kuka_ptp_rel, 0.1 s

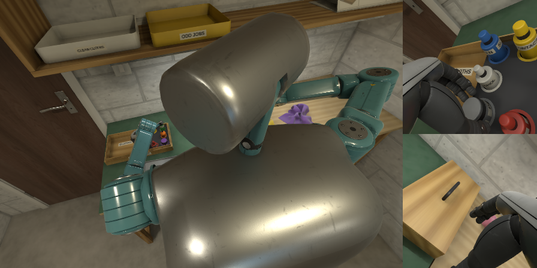R joints 98 64 -107 134 -137 69 -99, 430 -240 1004, 0 0 -100, 100 0 0, 96, tips 15 -12 123, 21 106 124, 4 106 125. L joints 35 19 -27 81 -5 -86 68, 562 304 851, 0 -1 -100, -67 -75 0, 44, tips 15 -17 124, 22 -76 125, 4 -76 125. Torso joints 360. Base. Camera -124 124 1609, 65 -14 -75, -27 -96 -6

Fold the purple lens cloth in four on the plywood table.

L: PTP_REL {A1 0.24, A2 0.16, A3 0.22, A4 0.98, A5 0.21, A6 -1.07, A7 -0.43}
L: GRIP(43.8)
